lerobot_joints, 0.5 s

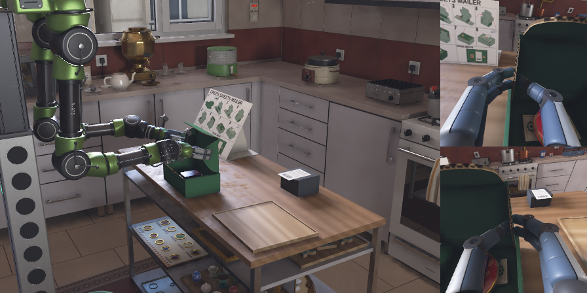R joints -7 -14 104 67 -37 31, 566 -113 974, 96 1 -29, 1 -100 1, 0, tips 0 -10 143, 12 4 144, -12 5 144. L joints -8 -14 104 66 -36 32, 565 110 974, 96 0 -29, 0 -100 0, 0, tips 0 9 144, 12 -5 145, -12 -6 144. Torso joints 699. Base. Camera -265 -1810 1631, 44 84 -32, 89 -46 0
{"right_j1.pos": -7.1, "right_j2.pos": -13.6, "right_j3.pos": 103.8, "right_j4.pos": 66.6, "right_j5.pos": -37.1, "right_j6.pos": 30.6, "right_grip.pos": 0, "right_thumb_x.pos": 0.0, "right_thumb_y.pos": -9.6, "right_thumb_z.pos": 143.4, "right_index_x.pos": 11.5, "right_index_y.pos": 4.5, "right_index_z.pos": 144.4, "right_middle_x.pos": -11.5, "right_middle_y.pos": 5.1, "right_middle_z.pos": 144.0, "left_j1.pos": -8.0, "left_j2.pos": -13.8, "left_j3.pos": 104.0, "left_j4.pos": 65.9, "left_j5.pos": -35.8, "left_j6.pos": 31.6, "left_grip.pos": 0, "left_thumb_x.pos": 0.0, "left_thumb_y.pos": 8.5, "left_thumb_z.pos": 143.6, "left_index_x.pos": 11.5, "left_index_y.pos": -5.4, "left_index_z.pos": 144.8, "left_middle_x.pos": -11.5, "left_middle_y.pos": -6.3, "left_middle_z.pos": 144.4, "t1.pos": 699.3, "forward.pos": 0.0, "left.pos": 0.0, "turn_left.pos": 0.0}

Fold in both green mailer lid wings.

{"right_j1.pos": -9.8, "right_j2.pos": -18.9, "right_j3.pos": 97.8, "right_j4.pos": 89.5, "right_j5.pos": -30.9, "right_j6.pos": 2.7, "right_grip.pos": 0, "right_thumb_x.pos": 0.0, "right_thumb_y.pos": 6.8, "right_thumb_z.pos": 135.1, "right_index_x.pos": 11.5, "right_index_y.pos": -10.2, "right_index_z.pos": 136.9, "right_middle_x.pos": -11.5, "right_middle_y.pos": -5.9, "right_middle_z.pos": 138.5, "left_j1.pos": -11.0, "left_j2.pos": -19.1, "left_j3.pos": 97.9, "left_j4.pos": 89.7, "left_j5.pos": -29.1, "left_j6.pos": 2.8, "left_grip.pos": 0, "left_thumb_x.pos": 0.0, "left_thumb_y.pos": -9.2, "left_thumb_z.pos": 134.4, "left_index_x.pos": 11.5, "left_index_y.pos": 9.6, "left_index_z.pos": 137.5, "left_middle_x.pos": -11.5, "left_middle_y.pos": 4.9, "left_middle_z.pos": 139.0, "t1.pos": 699.2, "forward.pos": 0.0, "left.pos": 0.0, "turn_left.pos": 0.0}
